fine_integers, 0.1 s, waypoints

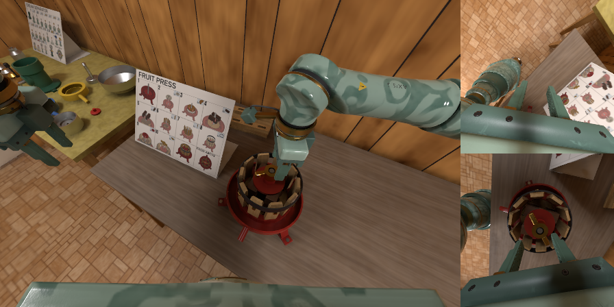R 377 -111 259, 1 0 -100, 100 -5 1, 56. L 361 369 321, 1 1 -100, 100 -1 1, 40. Base. Camera 126 2 630, 60 1 -80, 1 -100 0
37743,-11071,25924,22801,21596,114,5620,36106,36922,32108,22270,22149,130,3968,0,0,0

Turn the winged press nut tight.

35720,-13189,29985,22704,21775,98,8020,36050,36849,32079,22270,22152,138,3968,-10,33,-5
